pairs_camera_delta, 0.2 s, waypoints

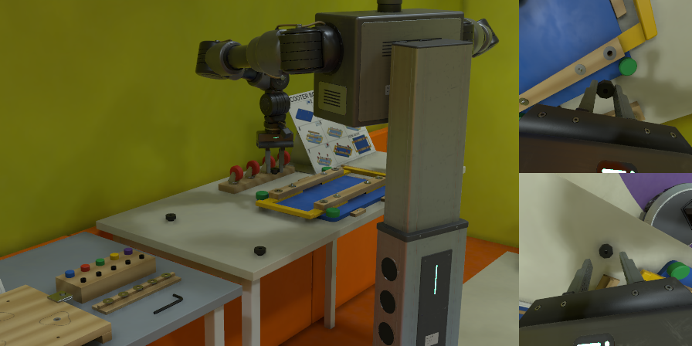R 534 -47 2556, 0 96 27, -3 27 -96, 50. L 48 -13 2323, 0 96 27, -99 5 -16, 29. Base. Camera 727, 0 -96 -28

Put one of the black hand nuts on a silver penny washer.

R: position x=+0 y=+0 z=+0 | L: position x=+35 y=+7 z=+18 rotation rx=+0.6 ry=-2.2 rz=-0.6 grip=-7 | base forward=+0 left=+0 turn_left=+0.0
